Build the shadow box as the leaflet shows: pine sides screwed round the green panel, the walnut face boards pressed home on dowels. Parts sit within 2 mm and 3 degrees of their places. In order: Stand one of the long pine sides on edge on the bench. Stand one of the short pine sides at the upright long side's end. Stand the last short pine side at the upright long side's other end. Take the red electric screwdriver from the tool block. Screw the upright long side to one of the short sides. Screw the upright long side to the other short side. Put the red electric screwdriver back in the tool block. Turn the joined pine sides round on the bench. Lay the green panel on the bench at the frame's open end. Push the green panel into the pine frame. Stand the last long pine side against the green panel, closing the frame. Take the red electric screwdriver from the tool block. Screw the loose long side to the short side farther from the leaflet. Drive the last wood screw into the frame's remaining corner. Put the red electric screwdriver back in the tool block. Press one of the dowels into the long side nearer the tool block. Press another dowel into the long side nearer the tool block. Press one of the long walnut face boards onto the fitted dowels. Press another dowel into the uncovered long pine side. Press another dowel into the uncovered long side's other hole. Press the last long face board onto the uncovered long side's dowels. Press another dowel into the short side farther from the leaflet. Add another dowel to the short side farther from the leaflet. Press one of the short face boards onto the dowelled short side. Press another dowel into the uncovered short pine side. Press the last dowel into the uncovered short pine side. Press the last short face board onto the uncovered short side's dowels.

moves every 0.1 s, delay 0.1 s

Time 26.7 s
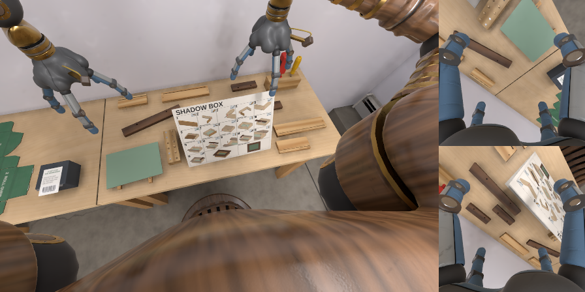C565 R539611381500600500403500475195t500390679i609500679m500609679r391500679e634560341 L395611344500600500526500403196t500610679i610500679m500390679r390500679e331562264

R500511499e499513501 L500511499e500514503
R500508499e498511502 L500508499e501511503
R501504499e499508501 L500504499e500507504
hold
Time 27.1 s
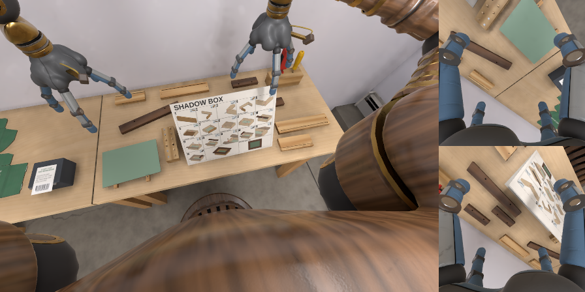C565 R539609381500600500403500475195t500390679i609500679m500609679r391500679e634558341 L395609344500600500525500403196t500610679i610500679m500390679r390500679e331560264

hold
hold
hold
B500499500
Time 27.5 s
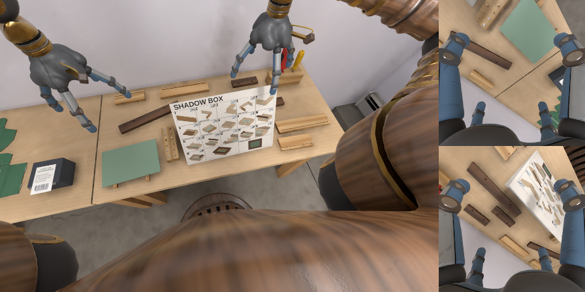C565 R540609381500600500403500475195t500390679i609500679m500609679r391500679e634558341 L395609344500600500525500403196t500610679i610500679m500390679r390500679e331560264

B498493500
B495484499
B492474498
B490465497
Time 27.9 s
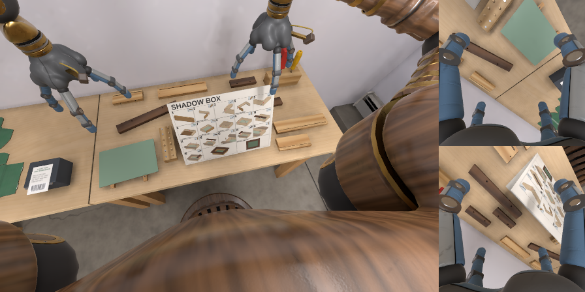C565 R540609381500600500403500475195t500390679i609500679m500609679r391500679e636558341 L395609344501600500526500403196t500610679i610500679m500390679r390500679e333560264

B488456497
B485449496
B483444496
B483440496
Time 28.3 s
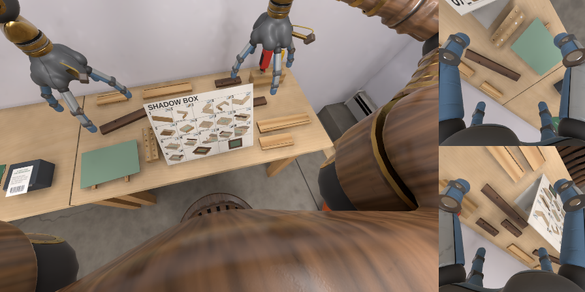C565 R540609381500600500403500475195t500390679i609500679m500609679r391500679e635558340 L395609344500600500525500403196t500610679i610500679m500390679r390500679e331560264

B482438496
R500500499 B482437495
B482437495
B482438496
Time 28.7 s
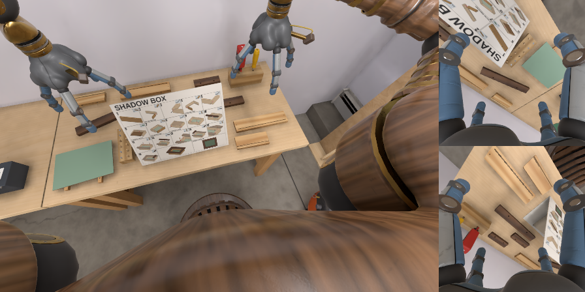C565 R539609381500600500403500475195t500390679i609500679m500609679r391500679e634558341 L395609344500600500525500403196t500610679i610500679m500390679r390500679e331560264

B483442496
B485448496
B487455496
B489462497
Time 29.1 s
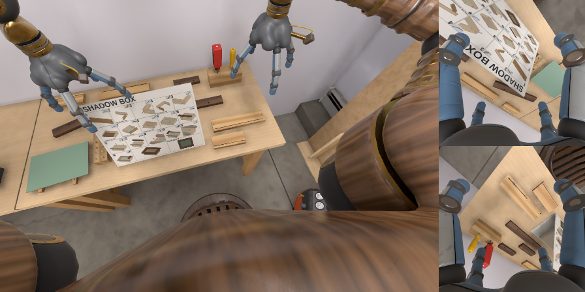C565 R539609381500600500403499475195t500390679i609500679m500609679r391500679e630558341 L394609344500600500525500403196t500610679i610500679m500390679r390500679e327560264

B492471498
B494481499
B497490499
hold
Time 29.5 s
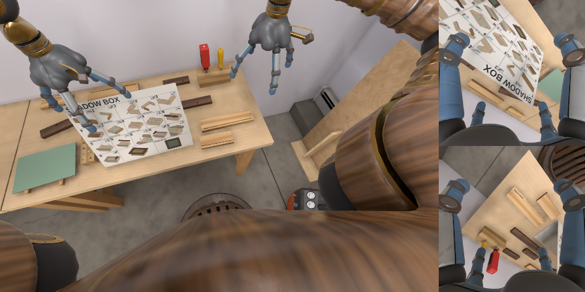C565 R539609381500600500403499475195t500390679i609500679m500609679r391500679e632558341 L394609344500600500525500403196t500610679i610500679m500390679r390500679e329560264

hold
hold
hold
hold
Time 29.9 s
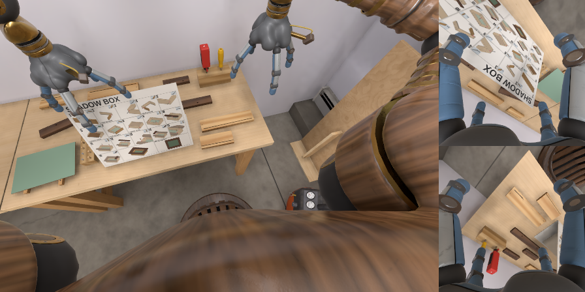C565 R540609381500600500403500475195t500390679i609500679m500609679r391500679e634558341 L395609344500600500525500403196t500610679i610500679m500390679r390500679e331560264

R504500498e501495499 L512496507500497500500t500497500i497500500m500503500r503500500e504480511
R506500497e504490495 L523493516500495499500t500491500i491500500m500509500r509500500e509471524
R508500496e506488493 L533491522500493499500t500488500i488500500m500512500r512500500e515480537
R509500495e507489492 L540491527500491498500t500490500i489500500m500511500r511500500e519491544
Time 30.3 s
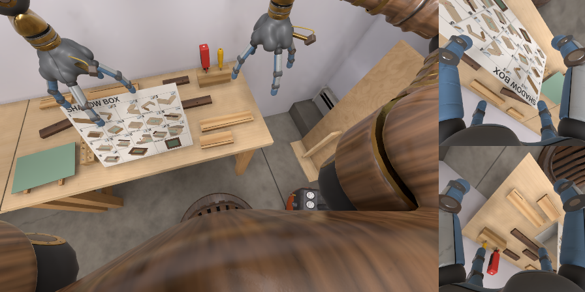C565 R541610380500600500403500475195t500390679i609500679m500609679r391500679e636554339 L403607350501600500532499405182t500601679i600500679m500400679r399500679e334552273

R510500495e507494492 L544493528501490498500t500493500i489500500m500511500r511500500e522492545
R510500494 L544496527501490499500t500495500i489500500m500511500r511500500
R510500494 L545500525500491499500t500495500i489500500m500511500r511500500
R510500494 L546504524500491499500t500494500i489500500m500511500r511500500
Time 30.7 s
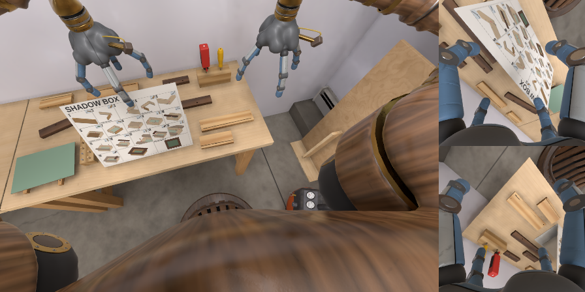C565 R545610378500600500403500475195t500390679i609500679m500609679r391500679e639552335 L420605361502600500545499411162t500593679i588500679m500412679r412500679e342548287

R510500494 L546508521500491499500t500492500i489500500m500511500r511500500e529502540
R509500494 L547509519500491499500t500492500i489500500m500511500r511500500e530500537
R509500494 L548511516501492499500t500491500i490500500m500510500r510500500e531503535
R509500494 L548513514501492499500t500491500i495500500m500505500r505500500e532506533
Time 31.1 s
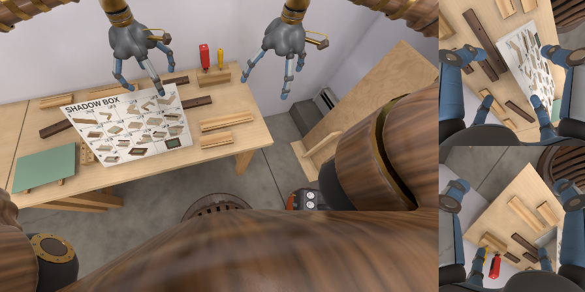C565 R549610376500600500403500475195t500390679i609500679m500609679r391500679e642553331 L441609371503600499557497418138t500583679i575500679m500425679r425500679e355548306

R509499494 L548515511500492499500t500491500i496500500m500504500r504500500e534507532
R509499494 L547517509500492500500t500492500i498500500m500502500r502500500e535507530
R509499495 L547519507500492500500t500494499i485500498m500515498r515500498e537509529
R508500494 L547520505501492500500t500499500i499500500m500501500r501500500e536512526
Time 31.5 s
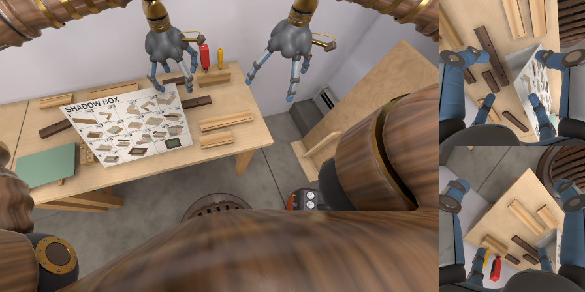C565 R554611374500600500403500475195t500390679i609500679m500609679r391500679e646554326 L466617376503600498568496427118t500571679i567500679m500433679r433500679e374551323

R508500494 L546522503501492500500t500499500i503500500m500497500r497500500
R508500494 L545523501501492500500e537520522
R509499494 L545525499501493500500
R509500494 L545526498501493501500
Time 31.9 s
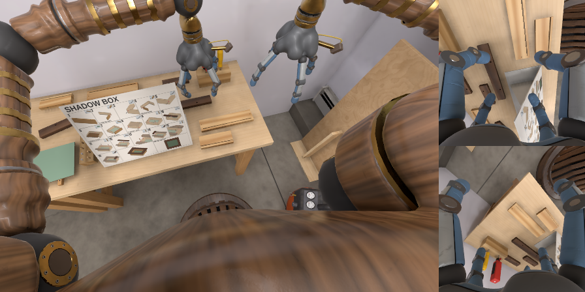C565 R558610372500600500403500475195t500390679i609500679m500609679r391500679e648554323 L484626378502600498576497435120t500570679i569500679m500431679r431500679e387555331

R509500494 L544527496501493501500
R509500494e505499492 L542529494501494500500
R508500494 L539532493501494500500
R508500494 L536535493501494500500
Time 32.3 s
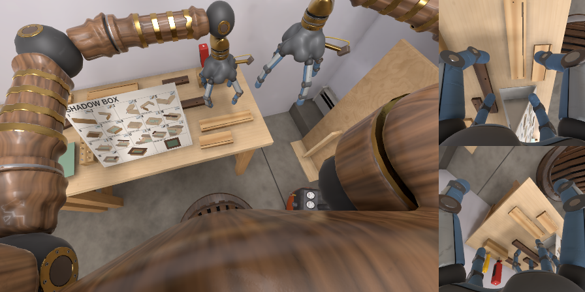C565 R562611370500600500403500475195t500390679i609500679m500609679r391500679e651555317 L505641376500600499583499444120t500570679i569500679m500431679r431500679e407566339

R508500494 L529541493501495500500e530522506
R509499495 L522543495502496500500e523522503
R507499495 L512539497e516522501
R505499496 L503532498e507519499
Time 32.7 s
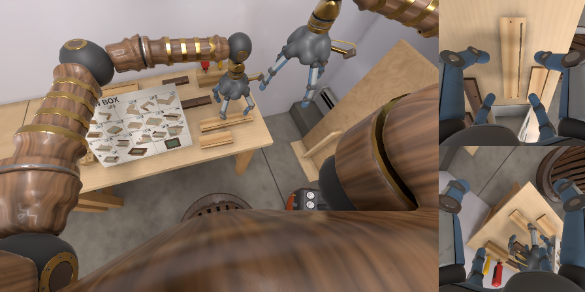C565 R566612368500600500403500475195t500390679i609500679m500609679r391500679e653556313 L515660374499600500586501449120t500570679i569500679m500431679r431500679e418575340

R502499497 L499517499
hold
hold
L499498498500500500500
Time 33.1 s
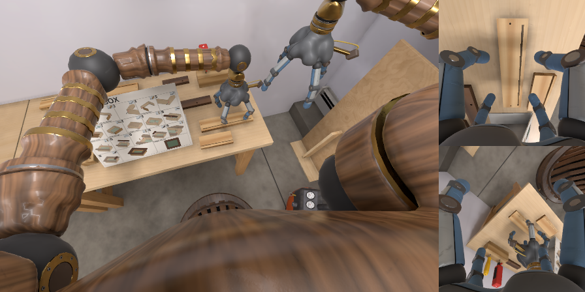C565 R567612368500600500403500475195t500390679i609500679m500609679r391500679e654556312 L516664374500600500586500449120t500570679i569500679m500431679r431500679e418577340

hold
L499499499
R498499499
L497499499
R498499499 L496499499
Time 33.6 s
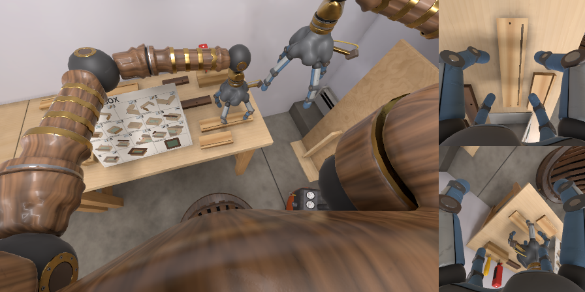C565 R567612368500600500403500475195t500390679i609500679m500609679r391500679e653556312 L515664374500600500586500449120t500570679i569500679m500431679r431500679e418577340

hold
hold
hold
L499508499
L499518499
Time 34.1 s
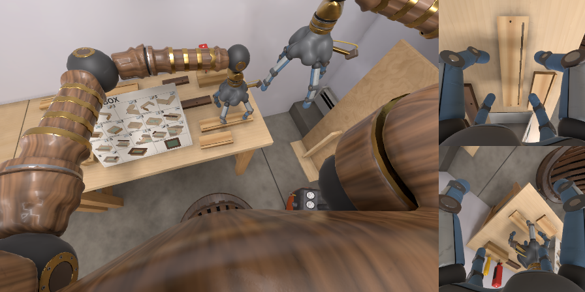C565 R567612368500600500403500475195t500390679i609500679m500609679r391500679e653556313 L515664374500600500586500449120t500570679i569500679m500431679r431500679e417577340

L499524498
L499526498e504514498
L499524498e506511499
L499520498e506511499
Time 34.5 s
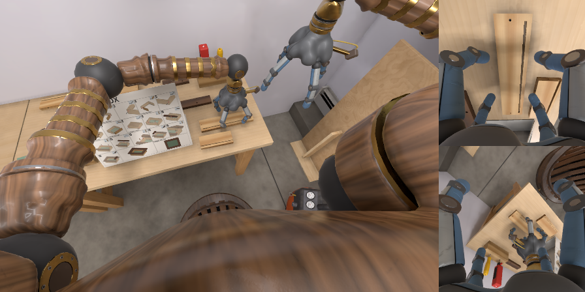C565 R567612368500600500403500475195t500390679i609500679m500609679r391500679e653556313 L514674374500600500586500449120t500570679i569500679m500431679r431500679e418583339

L500516498e503510498
L499512499e504508499
L499506499
hold
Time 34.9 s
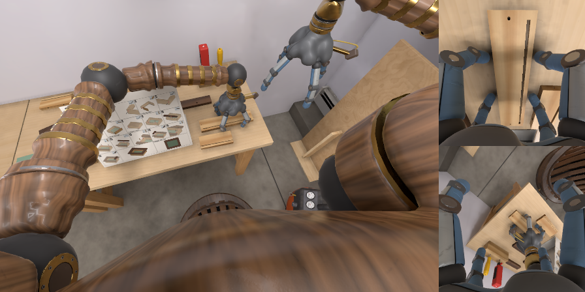C565 R567612368500600500403500475195t500390679i609500679m500609679r391500679e653556313 L515682374500600500586500449120t500570679i569500678m500431679r430500678e419587339

hold
L499501499t500497500i497500501m500503501r503500501
L499500499t500495500i495500500m500505500r505500500
Lt500495500i495500500r505500500
Lt500495500i495500500m500505500r505500500
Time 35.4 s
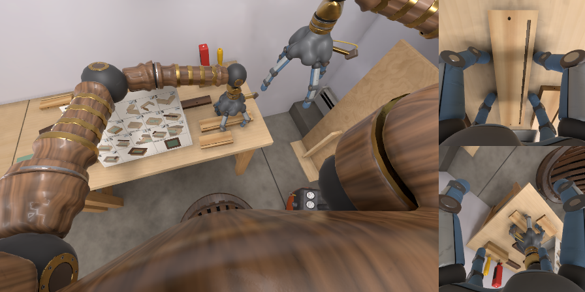C565 R567612368500600500403500475195t500390679i609500679m500609679r391500679e653556313 L515681374500600500586501449114t500566679i567500679m500433679r433500679e419587339

L499500498t500495500i495500500m500505500r505500500
Lt500495500i495500500m500505500
Lt500495500i495500500m500505500r505500500
Lt500499500i495500500m500505500r505500500
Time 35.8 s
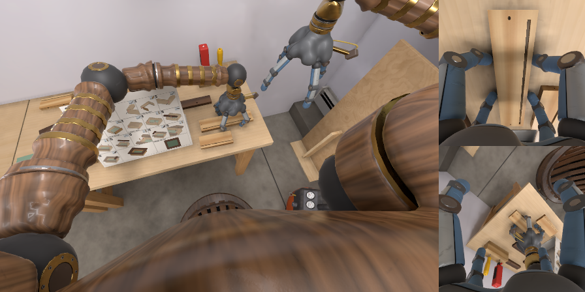C565 R567612368500600500403500475195t500390679i609500679m500609679r391500679e653556313 L515681374500600500586500449103t500561679i563500679m500438679r437500679e419587339

Li495500500m500505500r505500500
Li495500500m500505500r505500500
Li495500500m500505500r505500500
Lt500496499m500504499
Lt500490498i490500498m500511497r511499498
Lt500485497i482500496m499518495r519499496
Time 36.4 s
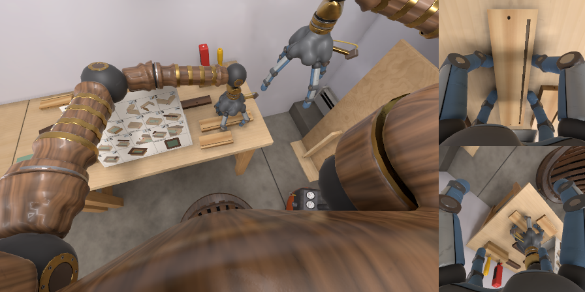C565 R567612368500600500403500475195t500390679i609500679m500609679r391500679e653556313 L514681374500600500586500449097t500559679i558500679m501443679r441501679e419587339

Li481501495m498519495r520499495
hold
Rt500503500i497500500m500497500r503500500 L499497499t500489497i483504495m496517496r516497496
Rt500508500i492500500m500492500r508500500 L499486499r515495496
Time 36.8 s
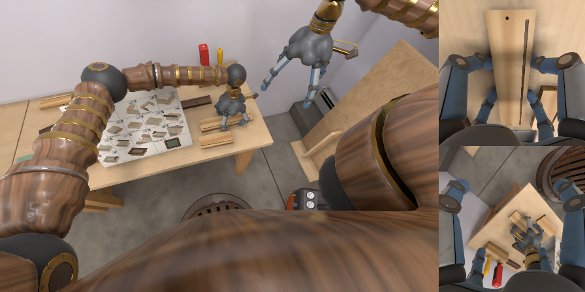C565 R567612368500600500403500475195t500391679i609500679m500609679r391500679e653556313 L514681374500600500586500449090t500556678i555498678m502447678r445503678e419587338

Rt500512500i488500500m500488500r512500500 L499472499i483505496
Rt500510500i489500500m500489500r511500500 L498459498500501499500e496478504
Rt500507500i489500500m500489500r511500500 L497451499500502499500i484506496m495516496r515494496e492474503
Rt500505500i489500500m500489500r511500500 L496447499500504498500e490475502
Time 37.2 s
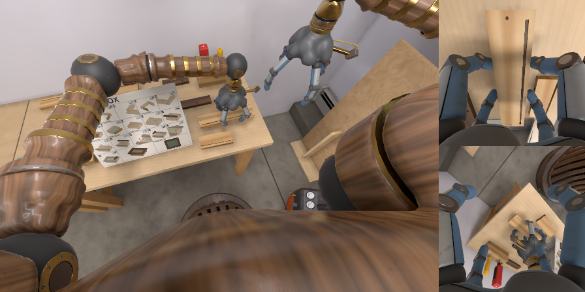C565 R567612368500600500403500475169t500405679i594500679m500594679r406500679e653556312 L514665374501600501585499448090t500556678i555498678m502447678r445503678e416578339

Rt500505500i489500500m500489500r511500500 L494448499499505497500i484507496m494516496r515493496e487478500
Rt500506500i489500500m500489500r511500500 L492448499499506496500e486479499
Rt500508500i489500500m500489500r511500500 L491448499500507495500e484477498
Rt500508500i489500500m500489500r511500500 L491449498500508495500i484509496r516492496e484479497
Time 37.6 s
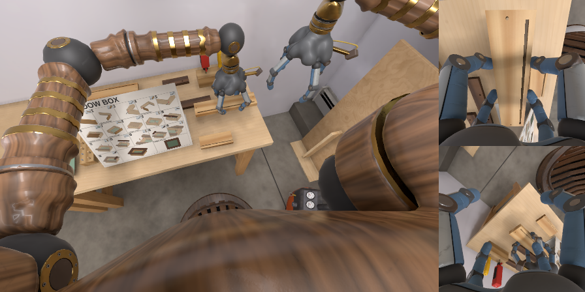C565 R567612368500600500403500475147t500413679i580500679m500580679r420500679e653556312 L511643374507600500580494440090t500556678i555498678m502447678r445503678e408568339

Rt500509500i489500500m500489500r511500500 L490449499500508495500e484482496
Rt500509500i489500500m500489500r511500500 L490449499500509495500e484482496
Rt500509500i488500500m500488500r512500500e499503502 L489450498500509494500m492516496r515491496e484483495
Rt500509500i488500500m500488500r512500500 L487450498501510494500e482484493
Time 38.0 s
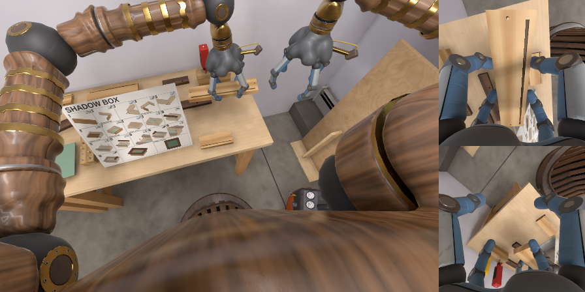C565 R567612368500600500403500475125t500423679i568500679m500568679r432500679e654556312 L508623374515599499571489431090t500556678i555498678m502447678r445502678e401561337

Rt500509500i488500500m500488500r512500500 L486450497502511493500i483510496r516490496e483488493
Rt500511500i487500500m500487500r513500500 L486450496502511493500e482490492
Rt500512500i487500500m500487500r513500500 L485450496503512493500e481490491
Rt500512500i487500500m500487500r513500500 L483452495504513492500e480493490
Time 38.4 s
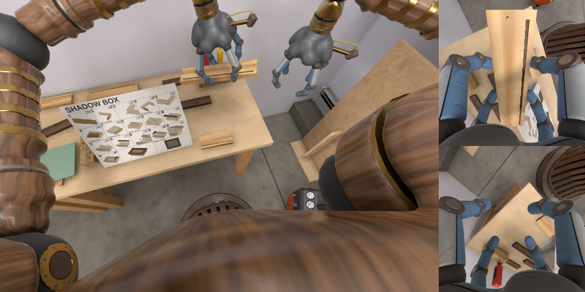C565 R567612368500600500403500475097t500436679i553500679m500553679r447500679e654557313 L503601373525597499557485420090t500556678i555498678m502446678r445502678e392555333

R498498498t500513500i487500500m500487500r513500500 L482453494505513492500i483511495m491516495r516490495e479495489
R488492498498503503500t500513499i494500499m500494499r506500499 L481456493506514492500e481495489
R476486498496507506500t500513499i494500499m500494499r506500499e492498515 L481460492507514492500
R466480498494510508500t500509500i498500500m500499500r502500500e488495521 L481464492507513492500
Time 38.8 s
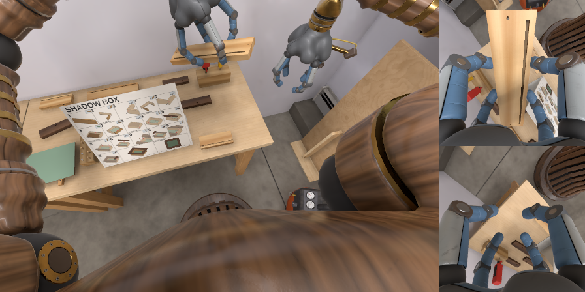C565 R562609367495600497402495480065t500455679i540500679m500540679r460500679e652556316 L494579370539592502534487407090t500556678i555499678m502446678r445502678e379552326

R459476497492511510500t500507497i486500495m500486495r514500495e485494524 L481469490508513493500i483512495m490516496r516489496
R456475496491512511500t500501500i499500500m500499500r501500500 L481475489509513494500
R456474496492513511500t500501500i499500500m500499500r501500500 L481479488509513494500
R456474496492513511500t500513496i485500493m500485493r515500493 L482485486510513494500m489516495r516488495
